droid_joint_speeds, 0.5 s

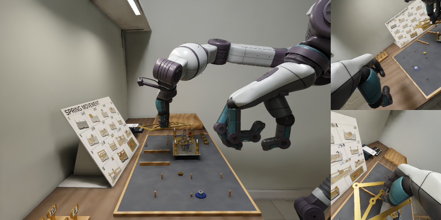R joints 128 5 -111 68 -94 108 -31, 830 6 158, 3 -3 -100, -1 -100 3, 5, tips 21 45 154, 30 71 155, 5 70 155. L joints 145 88 -114 118 75 -59 28, 637 474 210, 0 0 -100, -100 9 0, 19, tips 24 -31 133, 25 -86 135, 8 -54 93. Torso joints 428. Base. Camera 794 851 357, 3 -99 -16, -100 -2 -3

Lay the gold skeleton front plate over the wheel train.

[0.01, -0.04, -0.07, -0.21, 0.46, 0.11, 0.53, 1.00, 0.000, 0.000, 0.000, -0.001, -0.004, -0.002, 0.000, 0.000, 0.000, 0.00, 0.00, 0.00, 0.00, 0.00, 0.00, 0.00, 0.84, 0.000, 0.000, 0.000, 0.000, 0.000, 0.000, 0.000, 0.000, 0.000, 0.000, 0.000, 0.000, 0.000]
